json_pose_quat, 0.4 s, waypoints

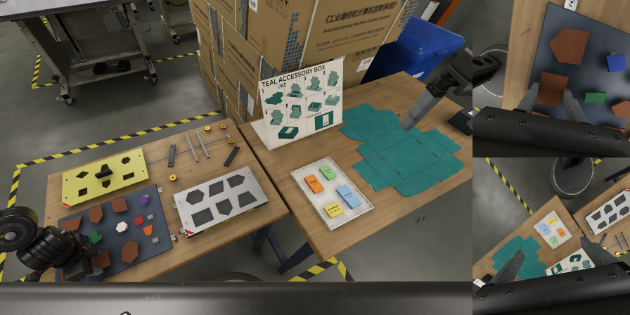R 383 -362 484, 0 0 -100, 0 100 0, 110. L 233 434 30, 0 0 -100, 88 48 0, 47. Base. Head 0 54. Camera 123 0 743, 58 0 -81, 0 -100 0
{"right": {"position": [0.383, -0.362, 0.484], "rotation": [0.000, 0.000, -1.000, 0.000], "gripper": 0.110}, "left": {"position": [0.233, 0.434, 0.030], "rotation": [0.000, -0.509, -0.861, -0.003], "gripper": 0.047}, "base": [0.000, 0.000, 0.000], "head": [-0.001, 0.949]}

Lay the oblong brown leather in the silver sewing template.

{"left": {"position": [0.300, 0.290, 0.055], "rotation": [-0.002, -0.524, -0.852, -0.002], "gripper": 0.043}}
